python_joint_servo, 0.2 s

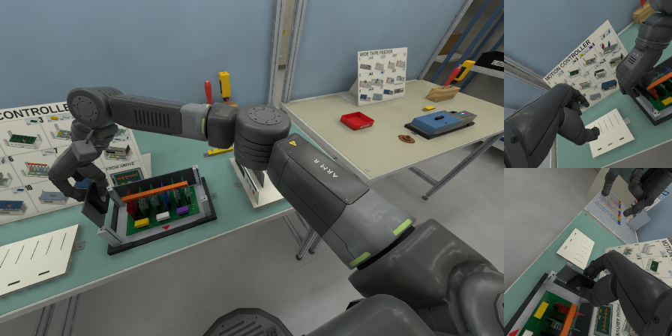R joints 96 -8 -84 55 108 -63 -29, 486 210 148, -2 1 -100, 2 100 1, 11, tips 15 33 124, 24 59 126, 7 60 125, -10 43 56, -22 41 51. L joints 120 74 -86 114 85 -87 41, 439 342 272, 0 0 -100, -100 -2 0, 30, tips 15 -15 124, 15 -78 126, 6 -44 74, -10 -40 66, -22 -38 59. Torso joints 272. Base. Camera 98 -29 505, 65 -29 -70, -38 -92 2
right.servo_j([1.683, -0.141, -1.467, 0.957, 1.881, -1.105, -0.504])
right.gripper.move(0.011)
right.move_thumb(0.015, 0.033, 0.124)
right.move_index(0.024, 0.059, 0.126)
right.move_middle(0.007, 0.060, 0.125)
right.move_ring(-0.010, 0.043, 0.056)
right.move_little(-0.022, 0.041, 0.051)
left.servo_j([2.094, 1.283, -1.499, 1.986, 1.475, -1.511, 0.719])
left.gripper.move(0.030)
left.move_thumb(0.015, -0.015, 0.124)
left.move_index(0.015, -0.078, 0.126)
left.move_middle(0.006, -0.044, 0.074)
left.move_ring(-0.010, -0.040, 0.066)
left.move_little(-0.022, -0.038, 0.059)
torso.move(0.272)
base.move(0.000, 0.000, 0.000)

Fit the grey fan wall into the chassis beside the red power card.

right.servo_j([1.650, -0.138, -1.479, 0.966, 1.861, -1.086, -0.507])
right.gripper.move(0.000)
right.move_thumb(0.017, 0.052, 0.117)
right.move_index(0.022, 0.048, 0.121)
right.move_middle(0.005, 0.050, 0.121)
right.move_ring(-0.011, 0.043, 0.056)
left.move_middle(0.006, -0.044, 0.073)
left.move_little(-0.021, -0.039, 0.059)
